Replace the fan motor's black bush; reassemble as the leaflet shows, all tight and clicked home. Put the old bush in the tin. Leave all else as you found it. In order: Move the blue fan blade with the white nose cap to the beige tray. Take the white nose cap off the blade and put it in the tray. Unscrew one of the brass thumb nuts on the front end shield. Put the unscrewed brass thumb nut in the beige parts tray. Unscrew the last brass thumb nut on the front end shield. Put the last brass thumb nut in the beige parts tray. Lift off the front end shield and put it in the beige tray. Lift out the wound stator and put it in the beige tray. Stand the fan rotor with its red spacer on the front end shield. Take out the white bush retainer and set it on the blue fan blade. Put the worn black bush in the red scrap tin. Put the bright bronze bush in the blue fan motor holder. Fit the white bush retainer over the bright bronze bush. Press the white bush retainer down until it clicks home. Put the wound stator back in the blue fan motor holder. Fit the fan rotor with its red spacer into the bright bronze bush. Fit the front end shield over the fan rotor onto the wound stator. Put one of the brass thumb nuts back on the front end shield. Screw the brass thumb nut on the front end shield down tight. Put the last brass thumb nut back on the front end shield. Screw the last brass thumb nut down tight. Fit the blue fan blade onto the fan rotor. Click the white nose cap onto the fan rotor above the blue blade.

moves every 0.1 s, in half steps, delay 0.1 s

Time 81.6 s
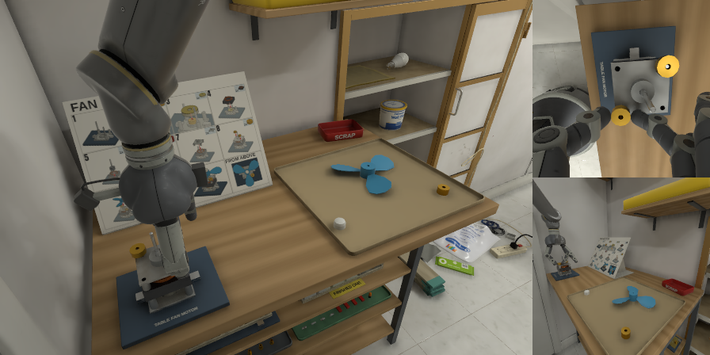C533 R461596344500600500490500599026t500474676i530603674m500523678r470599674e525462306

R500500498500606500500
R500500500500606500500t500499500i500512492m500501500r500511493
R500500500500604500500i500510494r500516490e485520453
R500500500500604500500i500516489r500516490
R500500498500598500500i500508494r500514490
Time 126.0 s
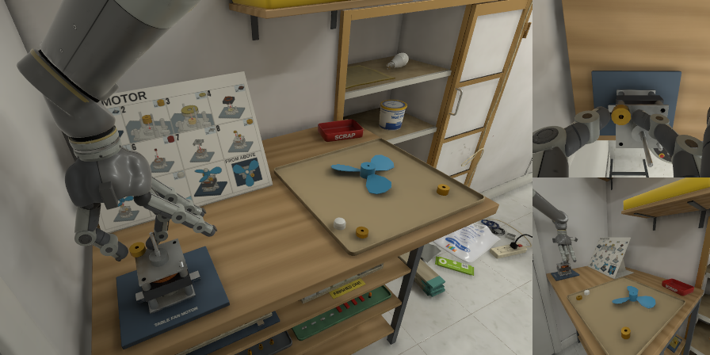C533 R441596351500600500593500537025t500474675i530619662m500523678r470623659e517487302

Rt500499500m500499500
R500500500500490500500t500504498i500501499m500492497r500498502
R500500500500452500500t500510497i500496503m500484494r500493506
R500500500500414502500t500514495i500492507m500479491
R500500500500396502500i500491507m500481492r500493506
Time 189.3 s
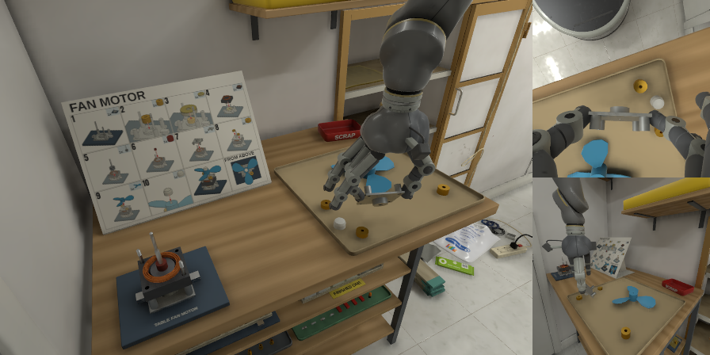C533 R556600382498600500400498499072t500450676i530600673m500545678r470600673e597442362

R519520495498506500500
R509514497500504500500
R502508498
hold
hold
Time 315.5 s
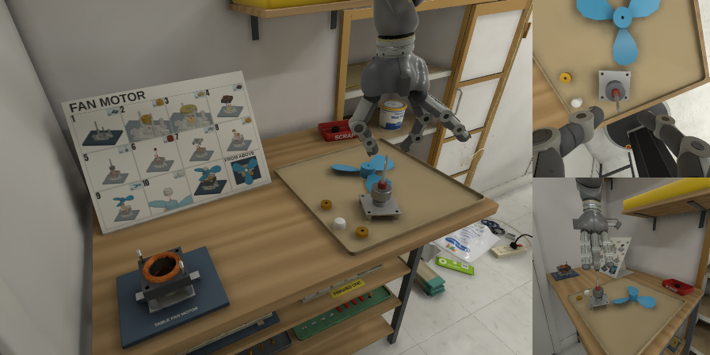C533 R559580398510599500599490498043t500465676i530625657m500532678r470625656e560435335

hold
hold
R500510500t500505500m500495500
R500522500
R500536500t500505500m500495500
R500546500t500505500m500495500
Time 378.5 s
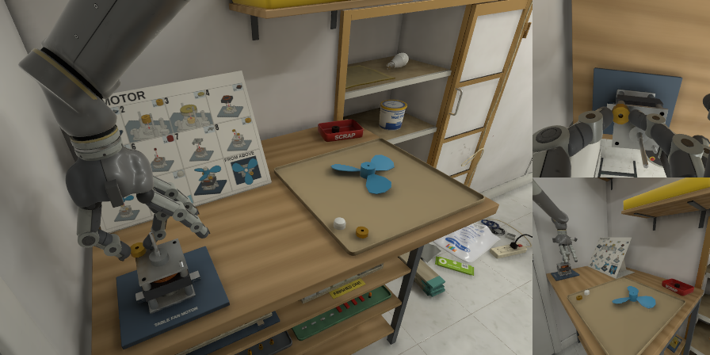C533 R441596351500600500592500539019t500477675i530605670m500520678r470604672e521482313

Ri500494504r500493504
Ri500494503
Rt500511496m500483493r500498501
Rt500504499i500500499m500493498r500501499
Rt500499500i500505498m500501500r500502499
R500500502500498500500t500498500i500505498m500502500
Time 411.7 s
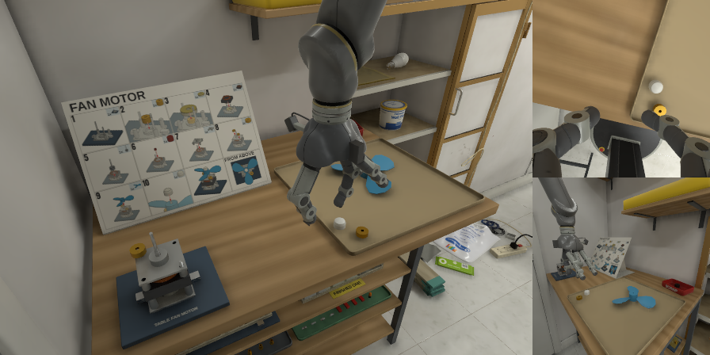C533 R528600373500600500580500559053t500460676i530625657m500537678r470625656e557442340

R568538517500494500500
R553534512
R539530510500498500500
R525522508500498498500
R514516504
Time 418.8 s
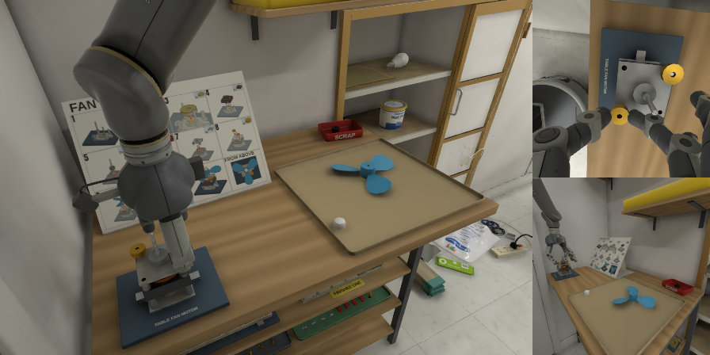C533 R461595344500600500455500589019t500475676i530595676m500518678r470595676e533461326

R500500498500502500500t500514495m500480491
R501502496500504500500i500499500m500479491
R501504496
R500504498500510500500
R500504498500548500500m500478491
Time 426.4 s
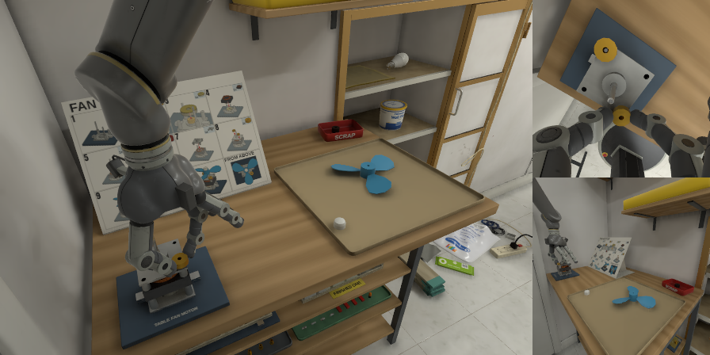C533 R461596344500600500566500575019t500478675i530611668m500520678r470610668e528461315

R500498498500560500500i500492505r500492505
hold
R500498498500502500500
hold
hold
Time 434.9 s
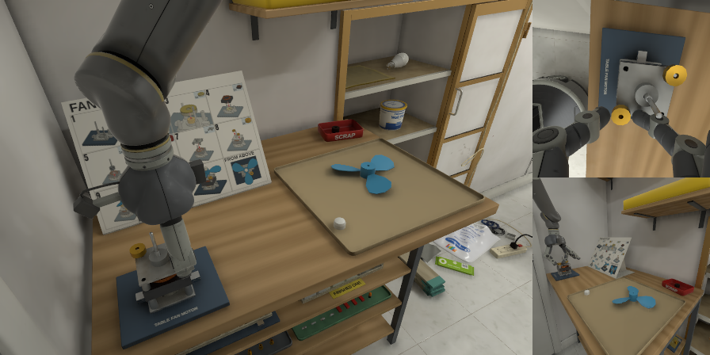C533 R461596343500600500454500589028t500473676i530621661m500524678r470623659e533461326

Rt500505500i500504496m500495500r500502498
R500500500500502500500
R500500500500504500500m500495500
R500500498500504500500t500501500m500496499
R500500500500528500500t500506497i500501499m500488495r500495504
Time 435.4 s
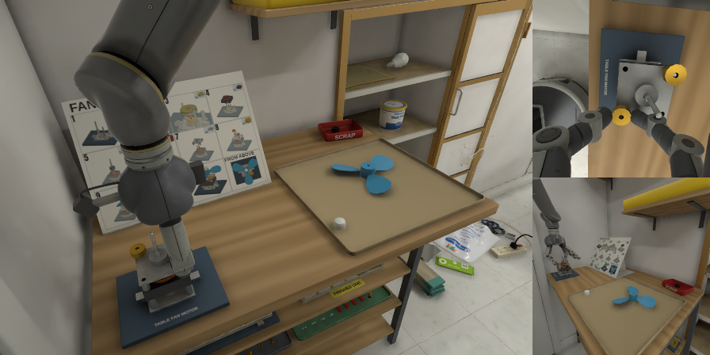C533 R461596343500600500456500590022t500476676i530621661m500522679r470624657e533461326

R500500500498568500500t500512495i500497502m500480491r500493506
R500500498500596500500t500513495i500494505m500478491r500493506
R500500498500606500500t500513495i500493505r500492506
R500498498500606500500i500495504r500492506
R500498498500606500500i500496503r500492506
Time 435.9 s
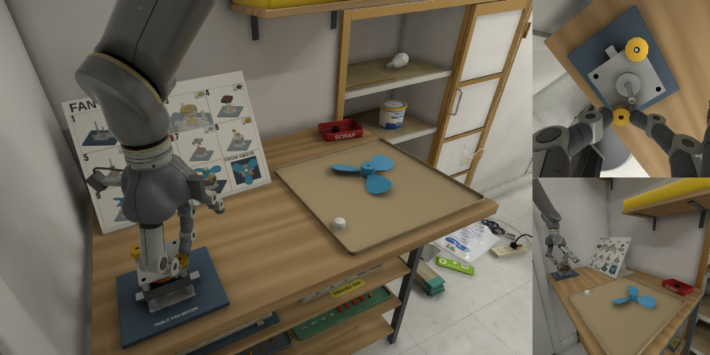C533 R461596344500600500531500595019t500477675i530612667m500520677r470616664e530461320

R500500498500604500500i500494504r500492505
R500498498502604500500i500497502r500492505
R500498500502580500500r500492505
R500498500500538500500i500499501r500492505
Rr500492504
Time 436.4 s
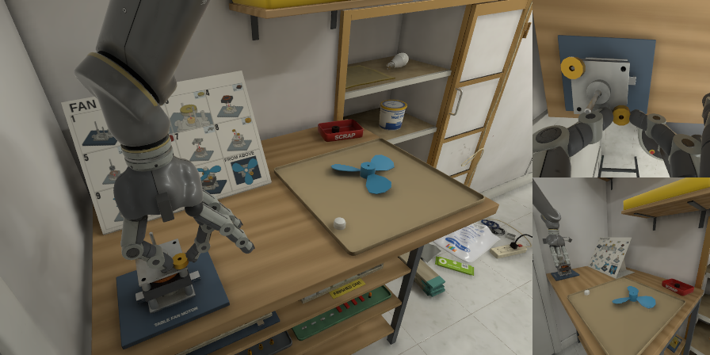C533 R461596344500600500593500537019t500478675i530608670m500520677r470603673e527461310

Ri500499500r500495502
hold
Ri500502499r500497501
Rt500510497m500484494
Rt500503499i500503498m500494498r500499500
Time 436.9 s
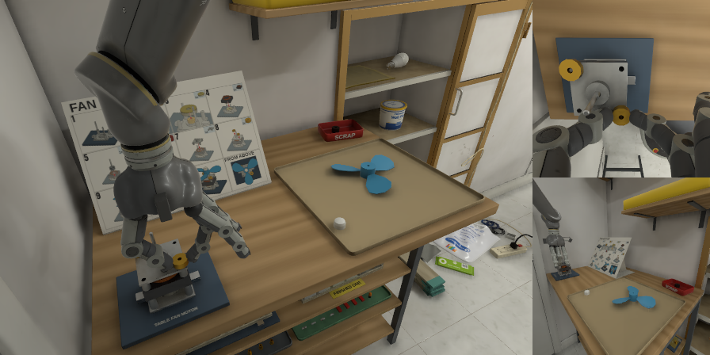C533 R461596344500600500593500537019t500478675i530604673m500520677r470596676e527461310

R500498498500490500500t500499500m500501500r500502500
R500500498500452500500t500498500m500502500r500502499
R502500500500412500500t500497500i500502499m500502500
R502500502500396500500t500498500
R500500502500394500500i500506497r500504498
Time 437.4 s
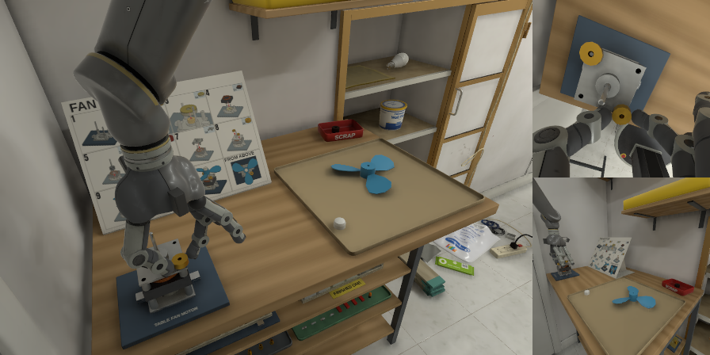C533 R461596343500600500558500581025t500475675i530603674m500523678r470597675e528461315

R500500500500394500500i500510493m500501500r500512494e515500543
R500498500500394500500i500510493r500512493
R502498500498396500500r500509494
R500500500498402500500t500499500i500508494r500509494
R500500500500440500500i500509493r500511492
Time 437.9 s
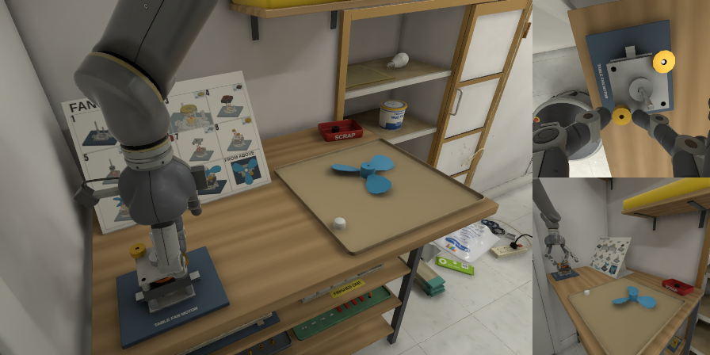C533 R461596343500600500463500593027t500474675i530614666m500524678r470610668e532461326

R502500500500482500500i500509493r500510493
Ri500507494m500501500r500509493
R500500500t500499500r500507495
Rt500503500i500503497m500496500r500505496
Rt500504500m500495500
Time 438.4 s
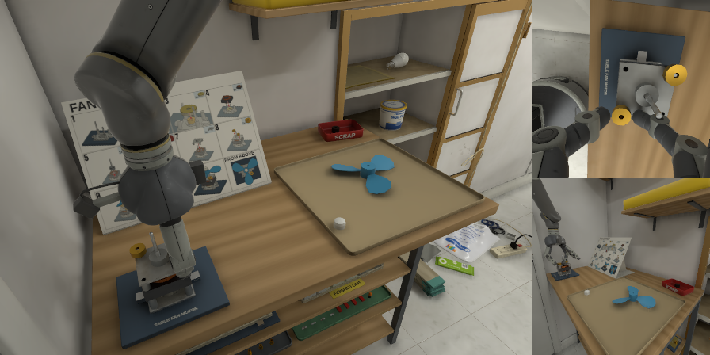C533 R461596344500600500455500589028t500473675i530622660m500525678r470623658e533461326

R502500500500502500500
Rt500504501m500499500
R500500500500510500500t500502499i500502498m500495498r500499501
R500500500500548500500t500507497i500499500m500486495r500496504
R500500500500586500500t500512495i500496504m500478491r500493506
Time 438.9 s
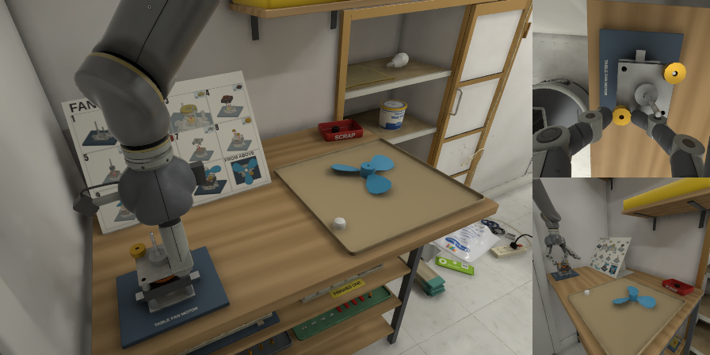C533 R461596344500600500471500596021t500477676i530620661m500521678r470624658e532461325

R500498500500604500500t500513495i500493505m500478491r500491507
R500498500500606500500i500493505r500490508
R500498500500606500500i500492506r500493505
R500498498500606500500i500492505m500479492r500497502
R500498498502604500500t500513495i500492505r500498501
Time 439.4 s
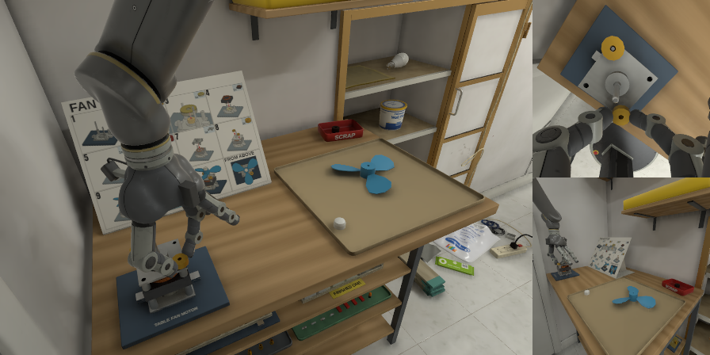C533 R461596344500600499566500575019t500477675i530610669m500520677r470609669e528461315

R500498500502598500500i500497502r500497502
R500498500500560500500i500495503r500496503e496502485
hold
R500498500500502500500i500497501r500498501
Ri500498501r500501499
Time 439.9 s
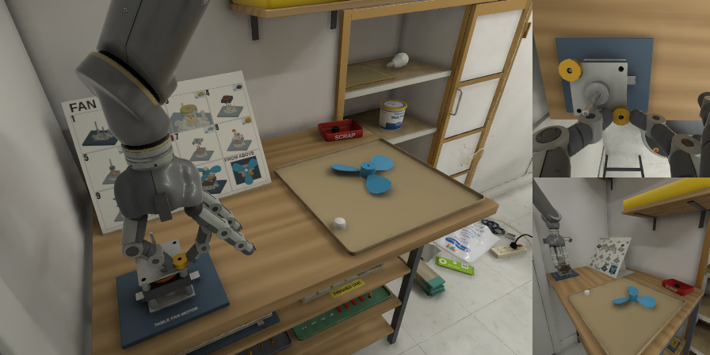C533 R461596344500600500593500536019t500477675i530602674m500520678r470605672e527461311

Ri500498501
Rt500510497m500484494r500501500
R500498500500498500500t500503499i500499500m500494498r500499501
R500498500500490500500t500499500i500501499m500501500
R500500500500452500500t500498500m500502500r500498501
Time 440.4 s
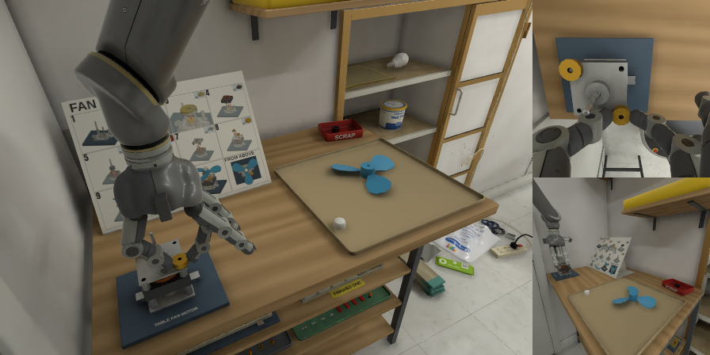C533 R461596344500600500592500540021t500477675i530600674m500521678r470606671e527461311

R502500500500412500500t500497500m500502500
R502498500500396500500
R500500500500394500500
R500500500500394500500i500506497m500501500r500505497
R500500500498394500500m500501500
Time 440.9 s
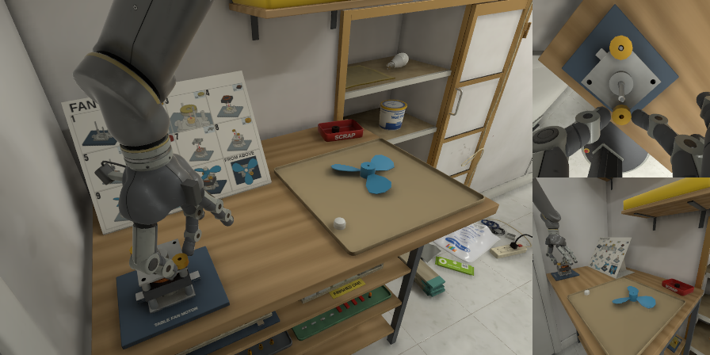C533 R461596343500600501521499598026t500474675i530602673m500524678r470605672e530461319

R500500500498394500500i500507496r500506496
R502500500500402500500i500508495r500507495
R502500500500442500500i500512491m500501500r500509493
R500498500500482500500i500512491r500510492
Rt500499501i500510492r500510492
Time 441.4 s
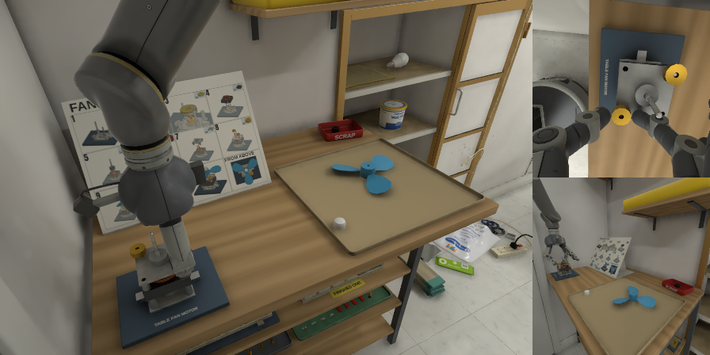C533 R461596343500600500455500589027t500474675i530617664m500525678r470617664e532461326

Ri500507494r500507494
Rt500503501i500505496m500495500r500505495
Rt500505500r500502498
R500500500500502500500t500506500m500495500
Rt500503499i500499500m500496499r500503497
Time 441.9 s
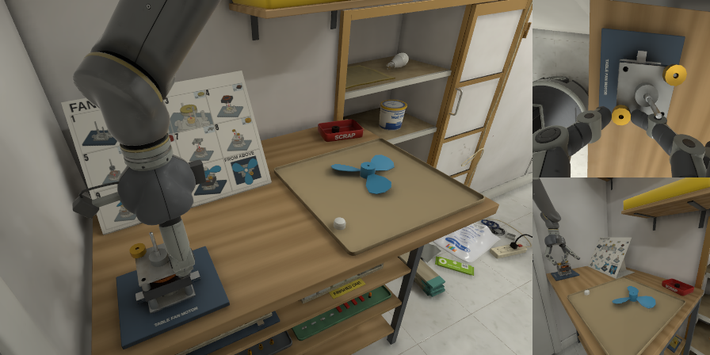C533 R461596344500600500455500590023t500476676i530625657m500522679r470621660e532461325

R500500500500510500500t500507497i500497503m500489495r500500499
R500500500500546500500t500512495i500493506m500481492r500496503
R500500500500586500500t500514494i500492506m500479491r500494505e493498483
R500498500500602500500t500514495i500491507m500479492r500494504
R500498500500606500500i500492506r500495503
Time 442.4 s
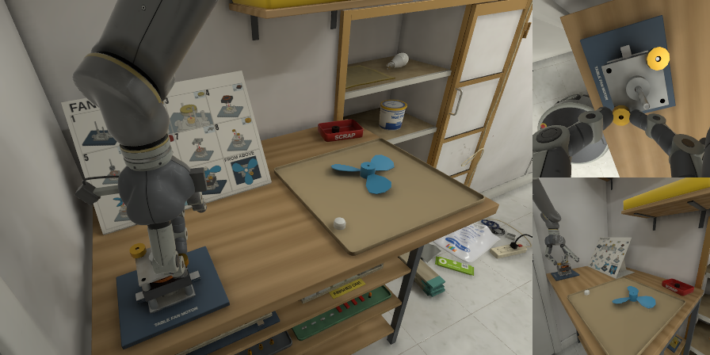C533 R461596344500600500509500600019t500478675i530613667m500520677r470613667e531461322

R500498500500606500500i500496503r500496503
R500498500500604500500r500493505
R500498500502604500500
R500498500502598500500r500498501
R500498498500560500500
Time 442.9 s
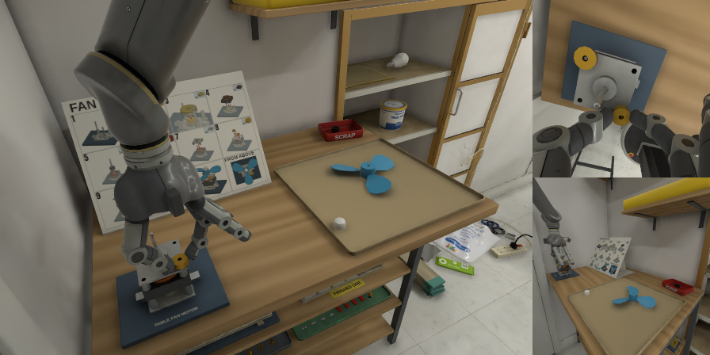C533 R461596344500600500589500545019t500478675i530609670m500520678r470605672e527461312

R500498500500520500500
hold
hold
R500498500500496500500t500510497i500499500m500483494r500504498
R500498500500488500500t500503499i500499500m500494498r500502499
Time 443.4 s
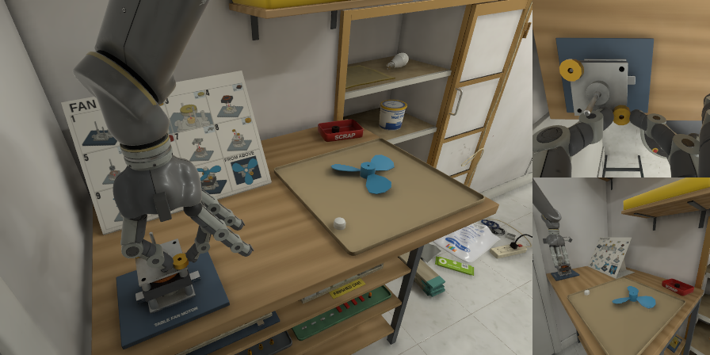C533 R460596344500600500593500538019t500478675i530608670m500521678r470603673e527461311

R500498500500452500500t500499500i500501500m500501500r500501500
R500500500500414500500t500498500i500500501m500502500
R500500500500398502500t500497500i500498502m500503500r500499501
R500500500500394502500i500499501r500498501
R502500500500392500500i500502498r500501500
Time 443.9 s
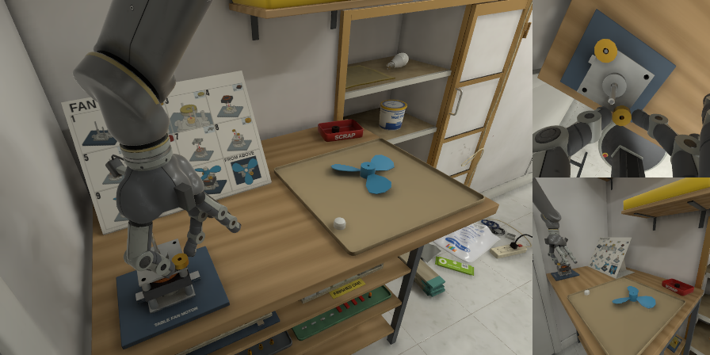C533 R460596343500600500541500591026t500475676i530607671m500524678r470603673e529461318

R500500500500394500500t500499500i500508494r500509494
R500500500500394500500t500499500i500511492r500514491
R502498500500400500500t500499500i500511492r500515489
R502498500500440500500t500499500i500515488r500513490e510504526
R500500500t500499500i500509492r500509492
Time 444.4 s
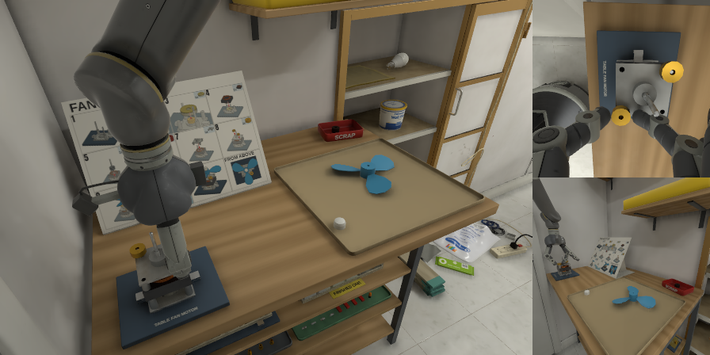C533 R460596344500600500455499589028t500474676i530618663m500525678r470616665e533461326

Rr500509492
Ri500503497r500505496
Rt500504500m500496500r500505495
Rt500505500m500495500
R502500500500502500500i500501499m500495500
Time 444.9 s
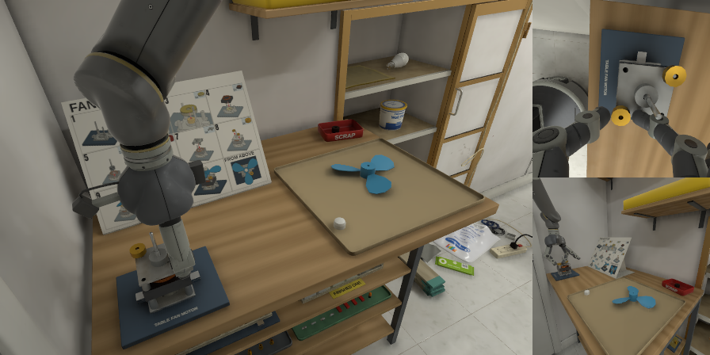C533 R460596343500600500455500589024t500475676i530624657m500522678r470623658e533461327

R502500500500504500500t500501499m500498499
R500502502500512500500t500505498i500497503m500490496r500497503
R500502502498548500500t500511496i500493506m500482493r500495505
R500500500498586500500t500514495m500479492r500493506
R502500500500602500500i500492506r500492506
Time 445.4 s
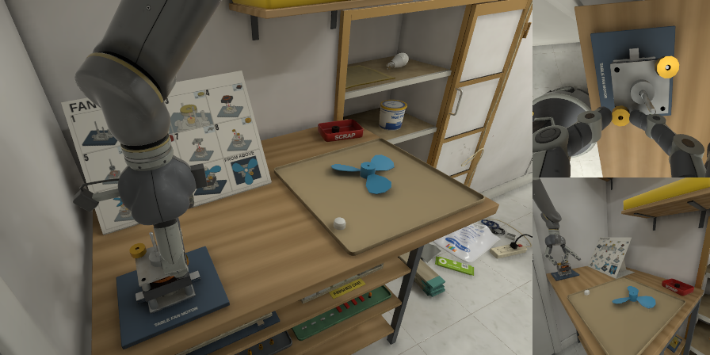C533 R460596344500600499490501600020t500476675i530619662m500520677r470620661e532461324

R502500498500606500500t500514495i500492506m500480492r500492506
R500500498500606498500i500492506r500492506
R500500498500606498500i500492505r500492505
R500500498502604500500i500492505r500492505
R500498498502596500500i500492505r500492505
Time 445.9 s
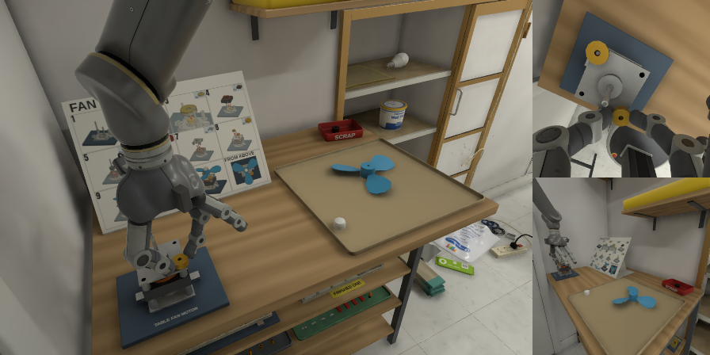C533 R460596344500600500574500568020t500477675i530609669m500520677r470609669e528461316

R500498500500560500500i500492505r500492505
Ri500492504r500492505
hold
hold
Rt500507498i500501500m500489497r500500499
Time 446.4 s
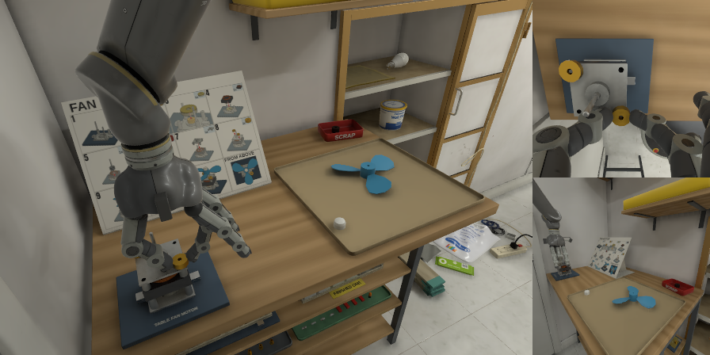C533 R461596344500600500593500537020t500477675i530598675m500520677r470599675e527461310

R500500498500490500500t500499500i500503499m500499500r500502499
R500500498500452500500t500498500m500501500
R500500500500414500500t500497500m500502500e512496536
R500500502500396500500m500501499
R500500502500392500500
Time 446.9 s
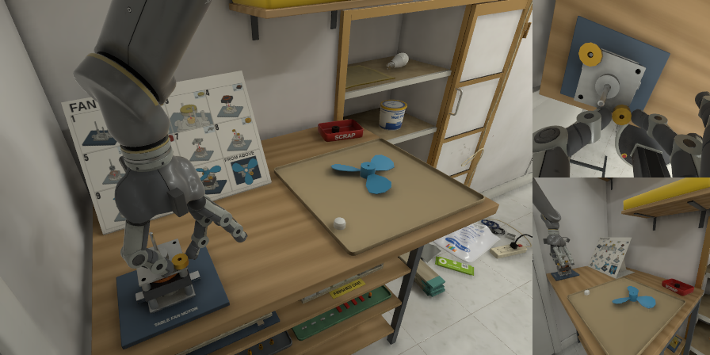C533 R460596344500600500559500581025t500475676i530601674m500523678r470601674e529461316

R500500500500394500500
R500498500500394500500i500508495m500501500r500508495
R502500500498394500500
R502500500498402500500i500512493m500501500r500512493
R500500500500440500500t500499500i500512492r500512492
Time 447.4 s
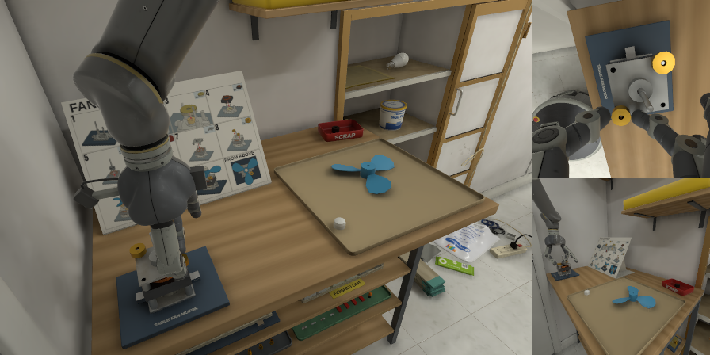C533 R460596344500600500463500593026t500474676i530609669m500524677r470608669e532461325

Ri500511492r500511492
hold
Ri500506495m500501500r500506495
Rt500504500i500507494m500497500r500507494
hold
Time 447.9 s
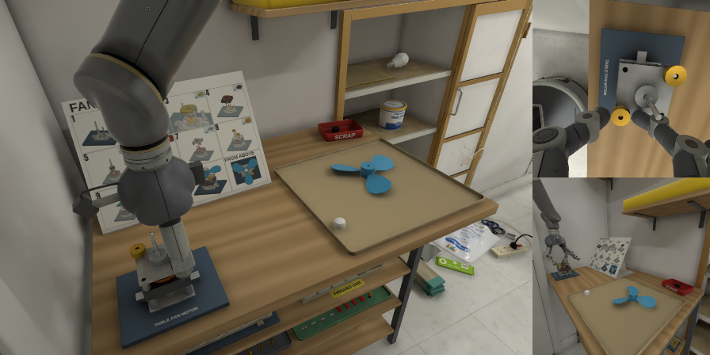C533 R460596344500600500455500589027t500474676i530621660m500524677r470621660e532462326

R502498498500502500500t500504500
R502498500500504500500t500499500m500496500
R500500500500512500500t500502499i500499500m500496499
R500500500500548500500t500508498i500494505m500488496r500497503
R502500500500586500500t500514495i500493506m500481492r500492506
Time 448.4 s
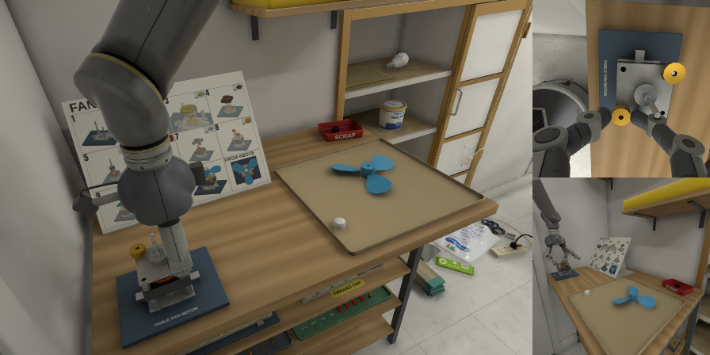C533 R460596344500600500471500596022t500476676i530623658m500521678r470624657e532461324

R500500498500602500500t500514495i500492506m500480492r500491507
R500498498500604500500t500514495i500492506m500479492r500492506e490498472
R500498500500606500500i500492506r500492506
R500498500500606500500i500492505r500492505
R500498498502604500500i500492505r500492505
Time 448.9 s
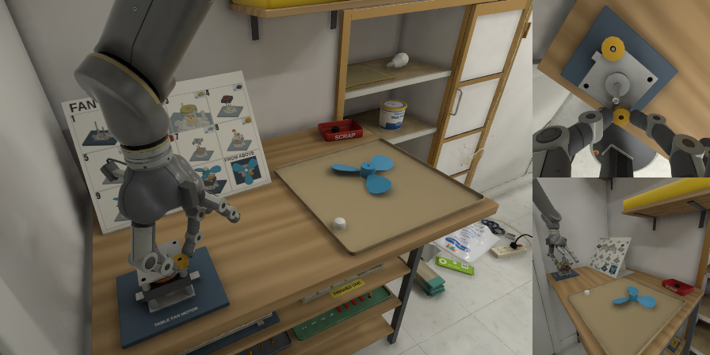C533 R460596344500600499566500575019t500478675i530611667m500520677r470611667e528461316

R500498498502596500500i500492505r500492505
R500498498500560500500i500492505r500492505
R500498500500520500500i500492505r500492505
Ri500492504r500492504
hold
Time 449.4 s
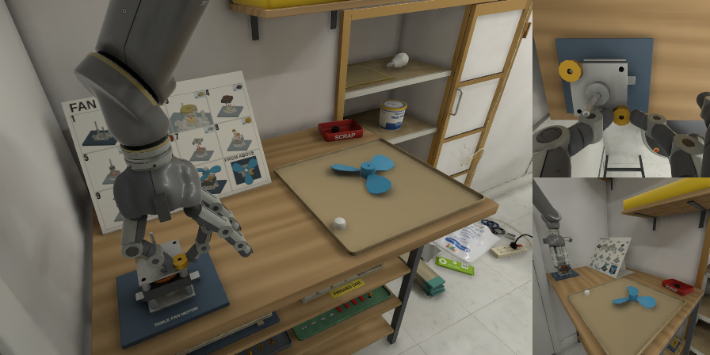C533 R460596344500600500593500536019t500478675i530599674m500521677r470600674e527461311

hold
Ri500497501r500497501
Rt500506498i500499500m500489496r500499500
R500498498500498500500t500501500i500501500m500499500r500501500
R500498498500474500500t500498500m500501500r500502499
R502500498500430500500t500497500m500502500
R502500500500402500500
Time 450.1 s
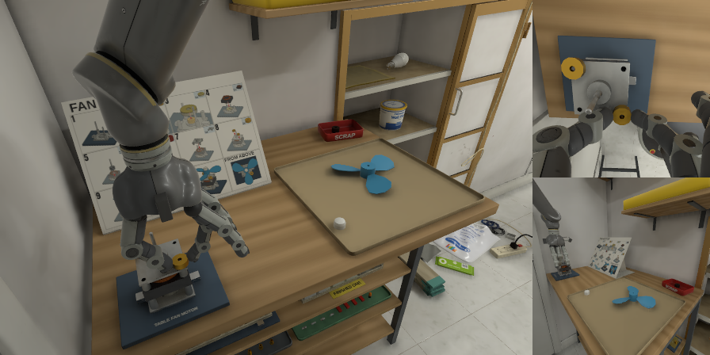C533 R460596343500600500590500544022t500477675i530597675m500523678r470597675e527461311

R500500502500394500500
R500500502500394500500
R500500500498394500500
R500500500498394500500e519502546
R502500502500394500500
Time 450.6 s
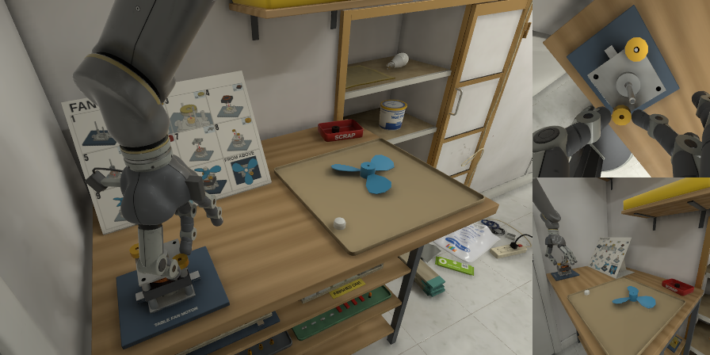C533 R460596343500600500501500600026t500475675i530597676m500524678r470597675e531461323

R502498500500418500500
R500500498498464500500i500503498r500504498
R500500500498492500500i500510494m500501500r500510495
Rt500499500i500517490r500518489
Ri500519488r500519488
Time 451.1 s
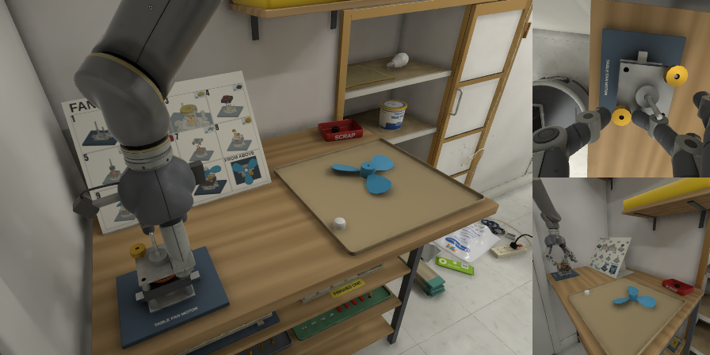C533 R460596344500600500454500589026t500475675i530602673m500524678r470603672e533462327

R500500500500502500500t500504500i500519486m500496500r500519486
hold
R502500500500502500500
R502500500t500501500m500497499r500502498
R500500500500526500500t500506498i500496503m500489496r500496504
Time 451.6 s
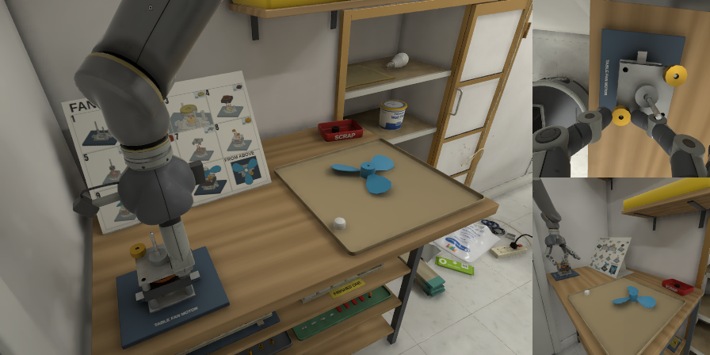C533 R461596343500600500456500590022t500476676i530624657m500522678r470624657e533462327

R500500500500570500500t500511495i500493506m500481492r500493506
R500500500500598500500t500513495i500492506m500479492r500493506
R500500500500604500500t500514495i500492506m500479492r500492506
R500498500500606500500i500492506r500492506
R500498500502606500500i500492505r500492506
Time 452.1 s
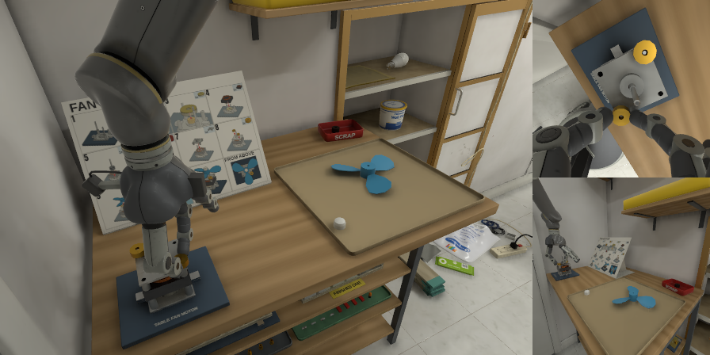C533 R461596344500600499530501595019t500478675i530615664m500520677r470616664e530461319

R500500500502604500500i500492505r500492505
R500500500500604500500i500492505r500492505
R500500500500582500500i500492505r500492505
R500498500500538500500i500492504r500492505
Ri500492504
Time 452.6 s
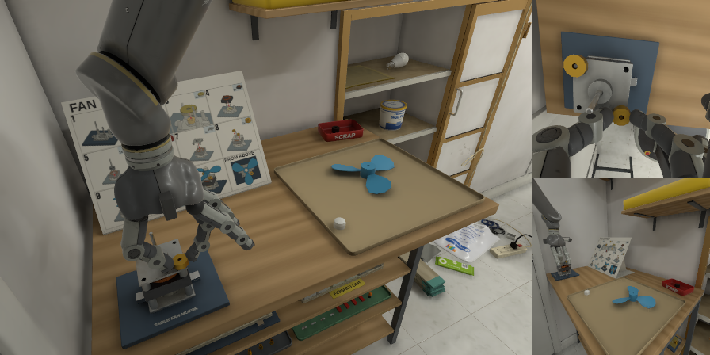C533 R461596344500600500592500538019t500478675i530603672m500520677r470604672e527461311

R500500500i500493504r500497502
hold
Rt500506498i500499500m500489496
Rt500499500i500503498m500499500
R500500500500474500500t500498500m500501500
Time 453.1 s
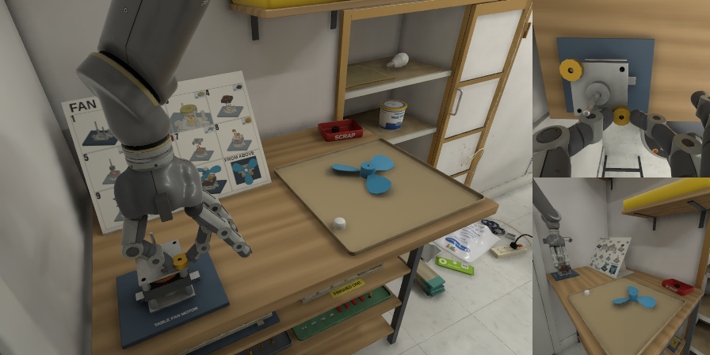C533 R461596344500600500593500538019t500478675i530596676m500521678r470600675e527461311

R500500500500430500500t500497500m500502500
R500500500500402500500m500502500e514498539
R500500500500394500500
R502498500500394500500
R502498500500394500500i500510495r500509494
